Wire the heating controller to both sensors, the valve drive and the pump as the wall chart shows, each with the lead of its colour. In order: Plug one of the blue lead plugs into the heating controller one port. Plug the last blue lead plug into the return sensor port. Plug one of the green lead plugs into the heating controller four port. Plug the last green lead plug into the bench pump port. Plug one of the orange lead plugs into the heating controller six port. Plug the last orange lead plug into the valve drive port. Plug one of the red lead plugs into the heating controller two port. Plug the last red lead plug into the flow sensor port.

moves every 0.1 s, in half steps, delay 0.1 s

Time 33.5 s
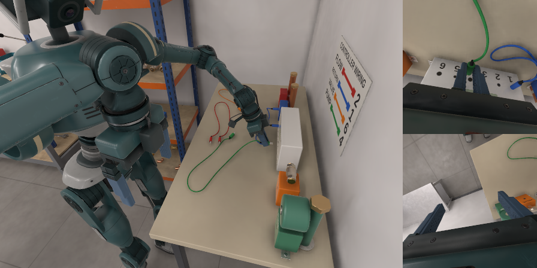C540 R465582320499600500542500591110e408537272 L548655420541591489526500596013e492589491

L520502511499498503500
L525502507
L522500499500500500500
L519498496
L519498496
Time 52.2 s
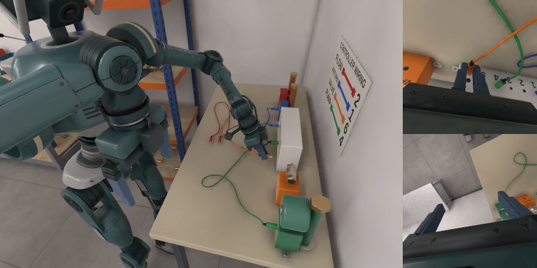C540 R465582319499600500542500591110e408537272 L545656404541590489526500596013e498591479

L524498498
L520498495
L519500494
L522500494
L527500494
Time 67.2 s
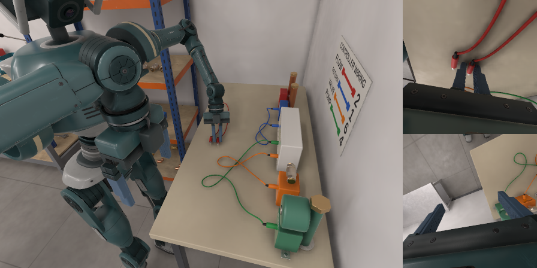C540 R465582320499600500542500591110e408537272 L500666441498591458600500496012e473568514

hold
hold
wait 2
L513478499500494500500
L527454499500484500500
L551448496500464500500
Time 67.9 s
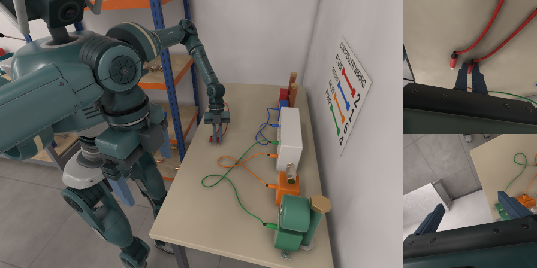C540 R465582320499600500542500591110e408537272 L502664441499591458600500498010e472567514

L571458496498446501500
L581474498498436501500
L581488498498432501500
L580494496500432500500
L579496497500432500500
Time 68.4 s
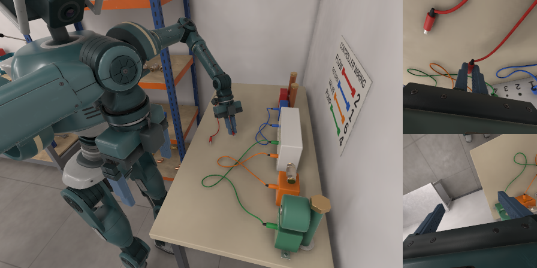C540 R465582320499600500542500591110e408537272 L521655440520590463588500548010e474567513

L580496499498430501500
L581498500498430501500e537522472
L583498501500432500500
L585500500500436500500
L575504499498452501500
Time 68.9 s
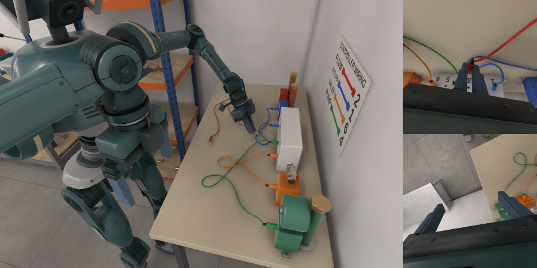C540 R465582320499600500542500591110e408537272 L541654440537590479549500587010e482572507

L561506498500472500500
L534502499500488500500
L511500499
hold
L500500500
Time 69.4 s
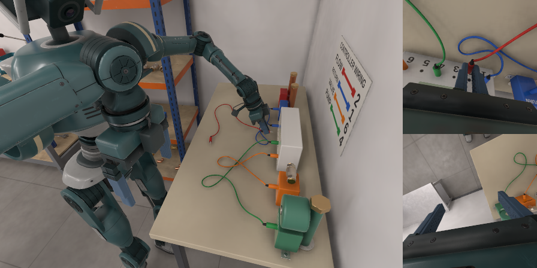C540 R465582320499600500542500591110e408537272 L553655439541590489526500596010e488577501

L503500501
L512498505
L520496507500498500500
L524498505
L522500499
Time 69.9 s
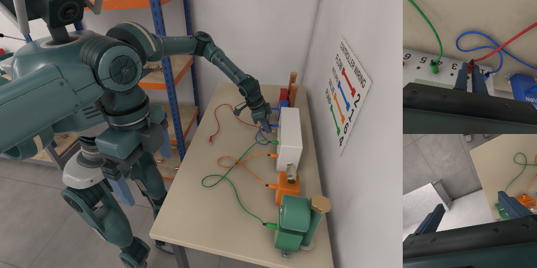C540 R465582320499600500542500591110e408537272 L556655440541591489526500597010e488577500

L520500495
L520498495
L522498494
L526498492
L528498493
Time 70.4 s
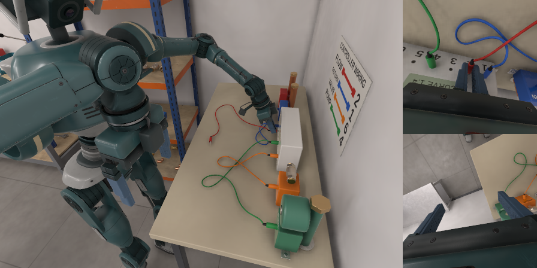C540 R465582320499600500542500591110e408537272 L561655439540591489525500597010e491578497

L528500493
L524500493
L520500495499500494500
L511500499
L498500501
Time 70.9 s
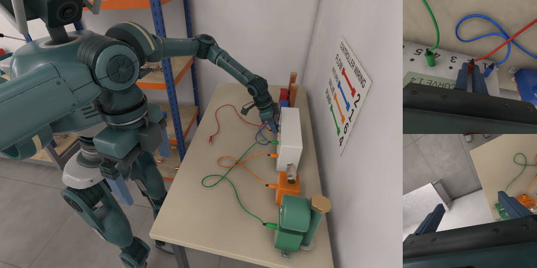C540 R464582320499600500542500591110e408537272 L562655439539591489526500597010e492579496

L496500500
hold
hold
L497500499500500500516
hold
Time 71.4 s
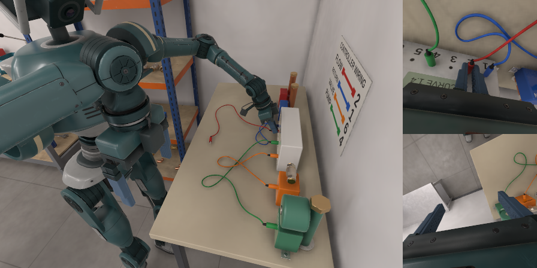C540 R465582319499600500542500591110e408537272 L562655439542590489526500597010e491579497

hold
hold
L497496502
L480480505500502500500
L458462508500508500500
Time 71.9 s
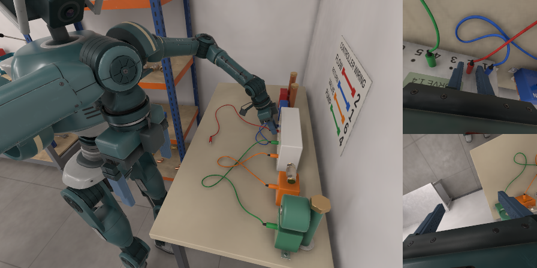C540 R465582319499600500542500591110e408537272 L561654439541590489526500597026e491579497

L430468510500528500500
L405488510500550500500
L391504511500564500500
L392508508500570500500
L395510509500572500500
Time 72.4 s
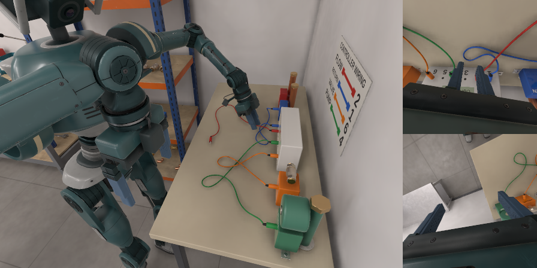C540 R465582320499600500542500591110e408537272 L539649442535590474559500580026e480570509

L398510510500572500500
L398510510500572500500
L397512508502572499500
L393514510502572499500
L394518512502568499500
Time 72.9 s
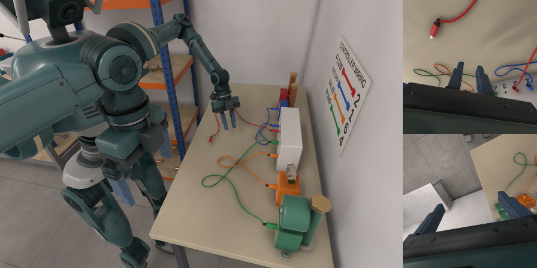C540 R465582320499600500542500591110e408537272 L512652444513590459596499528026e468562516

Re500502500 L409528510500558500500e483494507
L431534507500544500500
L464524505500524500500
L486510503
hold
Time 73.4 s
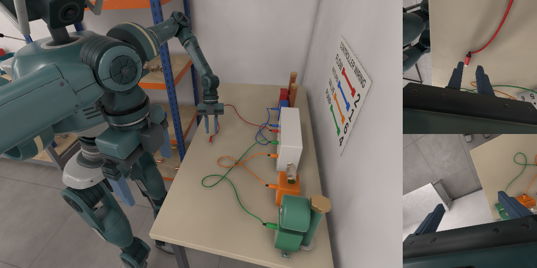C540 R465582319499600500542500591110e408538272 L494658446496590457600499490026e465560518

L500500500
L500502500
L495514496
L492526491500502500500
L493530488
L498528488
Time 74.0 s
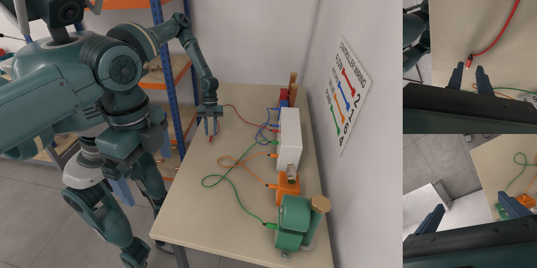C540 R465582320499600500542500591110e408538272 L493661446496590457599500490026e467561517

L498522492
L499514494
L501506497
hold
L499502498500500500474
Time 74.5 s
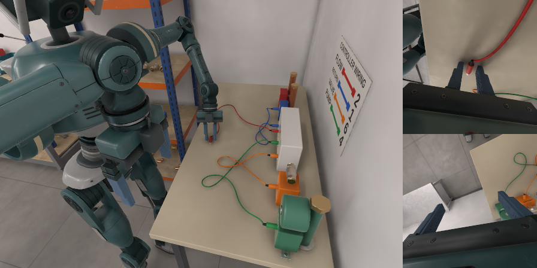C540 R465582320499600500542500591110e408538272 L493665444496590458599500489026e470565516

hold
hold
hold
hold
hold
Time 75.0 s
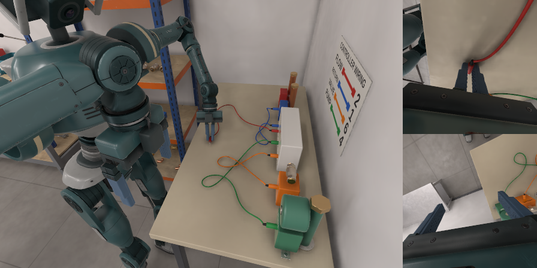C540 R465582319499600500542500591110e408538272 L493665443496590458599500489010e470565516

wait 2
L507474505500496500500
L516446512500490500500
L536432530500480500500
L555438549500468500500
L576460565500460500500
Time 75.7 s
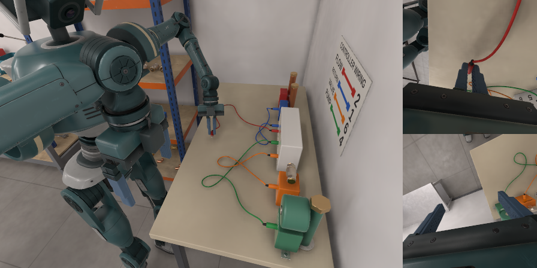C540 R465582319499600500542500591110e408538272 L496657446499591458600500497010e465559518

L585486573500458500500
L588498579498454501500
L590498578500452500500
L588498579500450500500
L588498579500448500500
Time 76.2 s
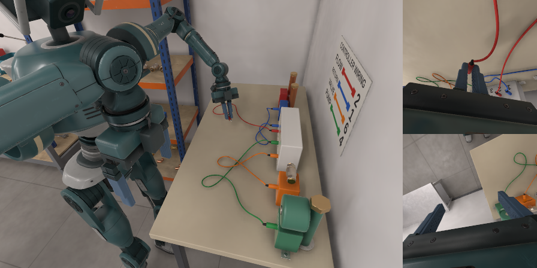C540 R465582320499600500542500591110e408538272 L518651465515590460594500535010e460555520

L588498579500448500500
L589498580500448500500
L587498580500450500500
L588498581502450499500
L587498580502452499500
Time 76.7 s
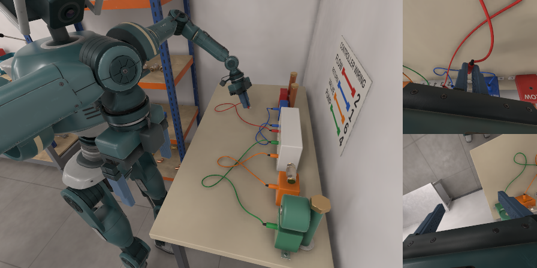C540 R465582320499600500542500591110e408538272 L541651486531590470567501574010e464558518

L587500580500454500500
L589506576499458498500
L587514568502464499500
L577520551502474499500e558540460
L560524533502484499500
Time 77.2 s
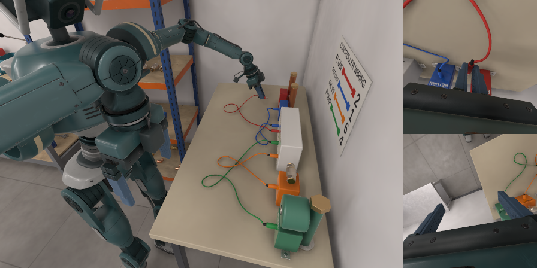C540 R465582320499600500542500591110e408538272 L564652506540590485534501594010e475568513

L536514514502492499500
hold
L501500502
hold
hold
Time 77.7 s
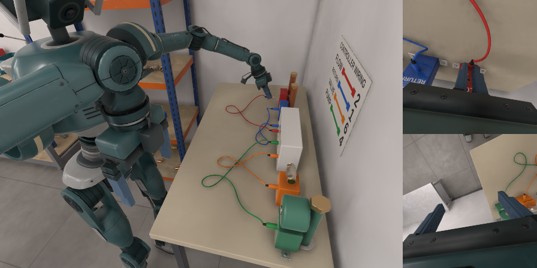C540 R465582319499600500542500591110e408538272 L572655510541590489526500597010e482573507

L511500503
L522498506
L525498504
L522500499
L519500496
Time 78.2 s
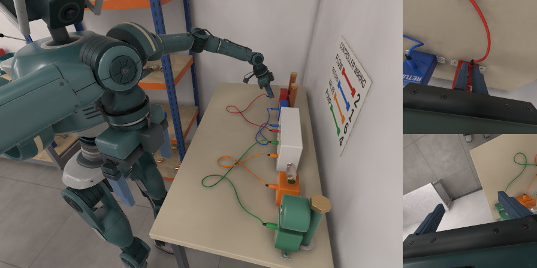C540 R465582320499600500542500591110e408538272 L575655511541590488526500596010e485575504

L519498494
L524498493
L527498491
L528498493
L530500492
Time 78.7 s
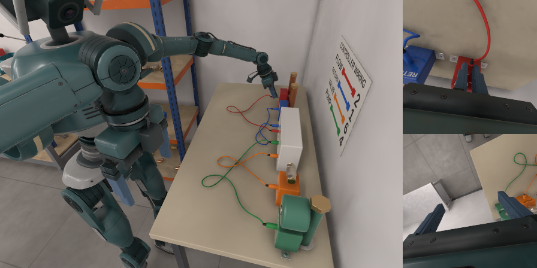C540 R464582320499600500542500591110e408538272 L579655510540591489527500596010e490578498

L528500493
L520500495
L508500498
L497502499
L496502500
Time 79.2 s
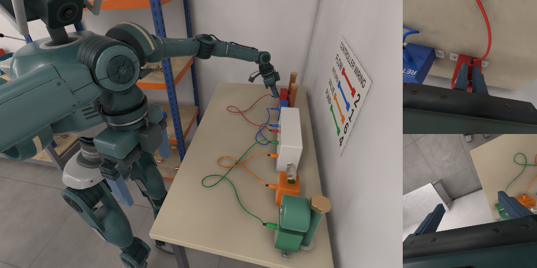C540 R464582320499600500542500591110e408538272 L581655509539591489527500596010e492579496

hold
hold
L497502499500500500525
hold
hold
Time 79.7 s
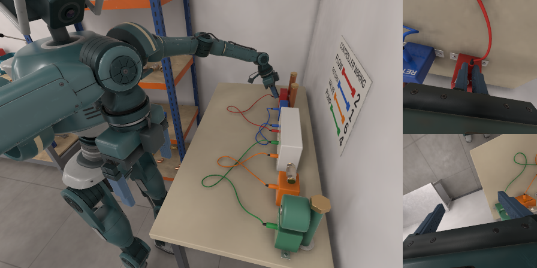C540 R465582319499600500542500591110e408538272 L581655509542590489526500597011e490578499

L498498501
hold
hold
L498496501
L489478504
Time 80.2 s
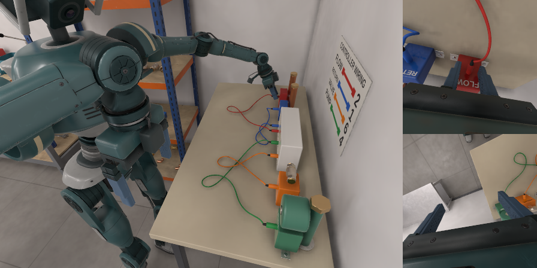C540 R465582320499600500542500591110e408538272 L580655509542590489526500597035e489577499

L478456510
L463438521
L452432532
L444432543
L443436546
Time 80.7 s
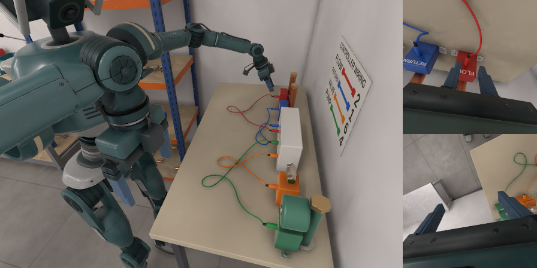C540 R465582319499600500542500591110e408538272 L573643514542590489526500597035e480569509

L446442547
L450450542
L463462532
L477476520
L489490509
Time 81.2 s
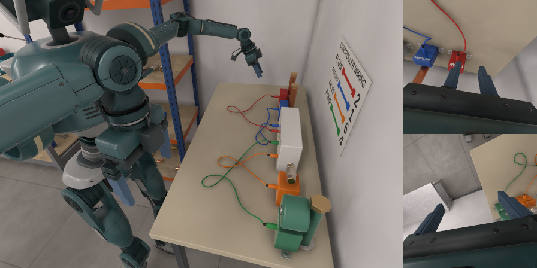C540 R465582320499600500542500591110e408538272 L560629525542590489526500597035e466560518

L497498502
hold
hold
hold
hold
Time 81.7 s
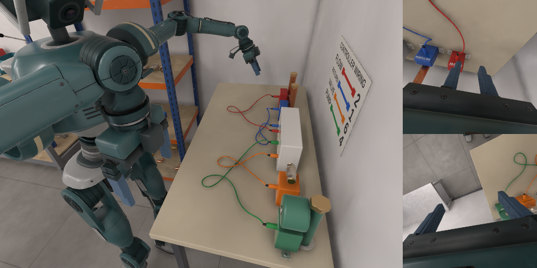C540 R465582320499600500542500591110e408538272 L559627526542590489526500597035e464559518

hold
hold
hold
hold
hold
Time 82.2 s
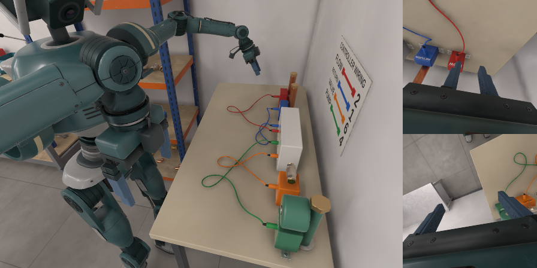C540 R465582320499600500542500591110e408538272 L559627526542590489526500597035e464559518

done
